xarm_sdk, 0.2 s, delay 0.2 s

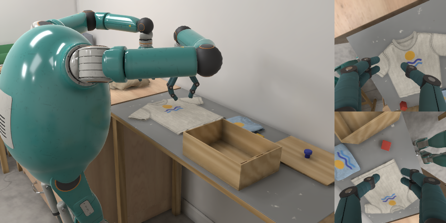R 414 -159 171, 1 -1 -100, -92 39 -1, 45, tips 0 -32 145, 12 31 146, -12 31 146. L 447 156 157, 1 1 -100, 92 -39 1, 45, tips 0 32 146, 12 -31 147, -12 -31 147. Base. Camera -423 -1204 677, 54 74 -40, 81 -59 1
right.set_servo_cartesian([413.9, -159.3, 171.0, -179.4, -0.1, -113.1])
right.set_gripper_position(306)
right.move_thumb(0.0, -31.7, 145.3)
right.move_index(11.5, 30.8, 146.4)
right.move_middle(-11.5, 30.8, 146.4)
left.set_servo_cartesian([447.2, 155.9, 156.6, 179.7, -0.5, 66.8])
left.set_gripper_position(306)
left.move_thumb(0.0, 31.9, 145.5)
left.move_index(11.5, -30.6, 146.6)
left.move_middle(-11.5, -30.6, 146.6)
base.move(0.0, 0.0, 0.0)

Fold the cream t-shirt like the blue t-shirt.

right.set_servo_cartesian([419.3, -148.1, 141.8, -179.4, -0.1, -101.9])
right.set_gripper_position(310)
right.move_thumb(0.0, -32.0, 145.4)
right.move_index(11.5, 31.2, 146.4)
right.move_middle(-11.5, 31.2, 146.4)
left.set_servo_cartesian([451.9, 158.9, 134.1, 179.7, -0.3, 78.0])
left.set_gripper_position(308)
left.move_thumb(0.0, 32.2, 145.6)
left.move_index(11.5, -31.3, 146.6)
left.move_middle(-11.5, -31.3, 146.6)
base.move(-0.2, -0.1, 0.0)
